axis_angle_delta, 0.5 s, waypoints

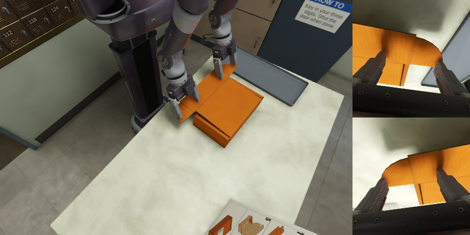R 339 -132 912, 38 1 -93, -2 100 0, 94. L 335 133 916, 38 2 -93, -3 100 1, 94. Base. Camera 591 -453 1519, -35 36 -86, 73 69 -1

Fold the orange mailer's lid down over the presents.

right position: 0.3 0.0 -1.1; rotation: 0.99 0.04 0.09 5.4
left position: 0.3 0.0 -1.4; rotation: -1.00 -0.05 -0.05 5.4
base: 0.0 0.0 0.0
